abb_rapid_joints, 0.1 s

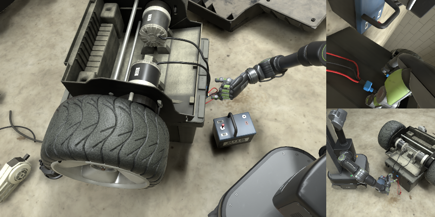R joints 107 45 13 80 54 -67 126, 523 -156 227, 83 52 -20, -54 84 -7, 43, tips 16 11 114, 17 90 112, 6 50 71, -12 46 64, -26 44 57. Torso joints 136. Camera 172 295 1119, 42 -23 -88, -63 -77 -10
MoveAbsJ [107.2,45.2,12.7,80.4,54.5,-67.3,126.3], vmax, fine, tool0;
g_MoveTo 43.4;
Set_thumb [16.3,10.6,113.5];
Set_index [16.5,90.2,111.6];
Set_middle [6.4,50.2,70.9];
Set_ring [-11.8,46.1,63.5];
Set_little [-25.7,44.3,57.5];
Set_torso [135.8];

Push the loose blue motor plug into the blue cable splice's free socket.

MoveAbsJ [105.7,44.5,13.8,79.2,55.4,-67.3,126.7], vmax, fine, tool0;
g_MoveTo 30.4;
Set_thumb [16.4,20.2,113.5];
Set_index [16.6,80.8,113.1];
Set_middle [6.4,50.2,71.0];
Set_ring [-11.7,46.1,63.6];
Set_little [-25.7,44.3,57.6];
